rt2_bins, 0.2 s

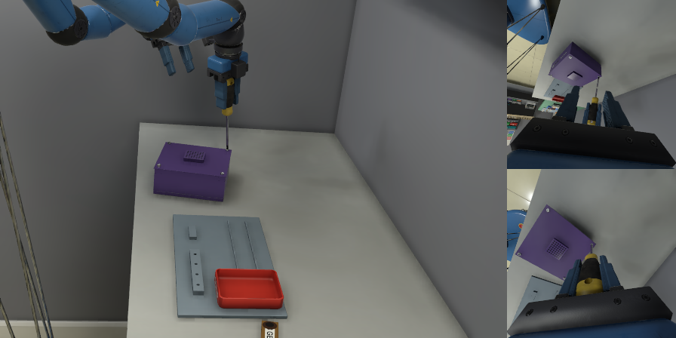R 636 153 212, 13 8 -99, 95 28 15, 31. L 587 329 247, 11 -59 -80, 99 7 9, 44. Base. Camera -185 -1236 735, 51 76 -40, 85 -51 11

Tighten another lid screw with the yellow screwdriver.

0 129 128 128 137 137 40 255 128 128 128 128 128 128 135 128 128 128
